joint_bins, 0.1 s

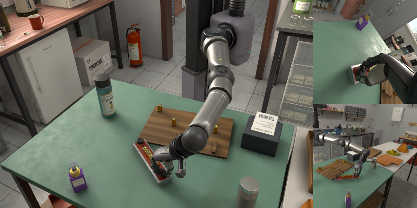R joints 87 36 -85 32 52 -87 91, 330 -657 43, -1 1 -100, -92 -40 1, 18, tips 13 24 104, 20 54 106, 5 54 105, -9 36 47. Torso joints 682. Base. Camera 800 -1007 749, -65 47 -59, 62 79 -5

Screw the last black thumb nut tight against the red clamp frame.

128 128 128 128 128 128 128 8 128 128 128 128 128 128 128 128 128 128 128 128 128 128 128 128
